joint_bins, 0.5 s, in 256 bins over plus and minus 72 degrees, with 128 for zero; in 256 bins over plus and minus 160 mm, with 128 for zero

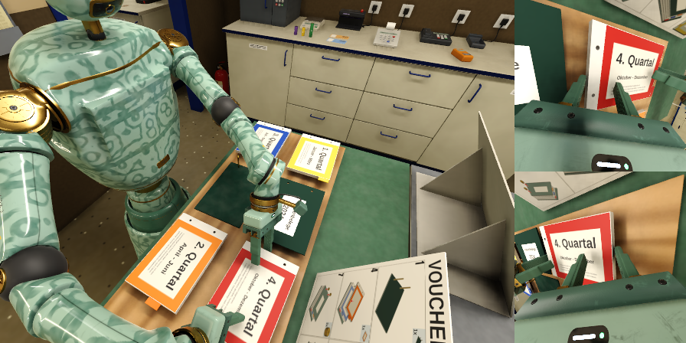R joints 61 39 -30 62 108 -103 35, 626 -339 52, 25 47 -85, 10 -88 -46, 52. L joints 74 -17 -51 40 75 -80 61, 607 -162 52, 20 -49 -85, -15 -87 46, 51. Torso joints 300. Base. Camera 702 -407 609, -29 63 -72, 90 43 2

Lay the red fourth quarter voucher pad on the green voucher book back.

131 132 126 138 134 122 140 117 129 133 129 143 132 115 141 115 128 128 128 128
